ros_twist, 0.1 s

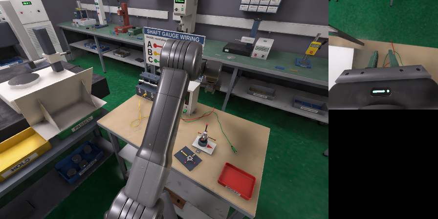R 578 -543 170, 39 -32 -86, -64 -76 0, 30. Base. Camera -87 -29 681, 73 -24 -64, -31 -95 0

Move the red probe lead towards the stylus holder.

twist: {linear: {x: -0.036, y: -0.085, z: -0.203}, angular: {x: -0.01, y: -0.01, z: 0.09}}
gripper: {position: 0.030}
cmd_vel: {linear: {x: 0.000, y: 0.000}, angular: {z: 0.00}}
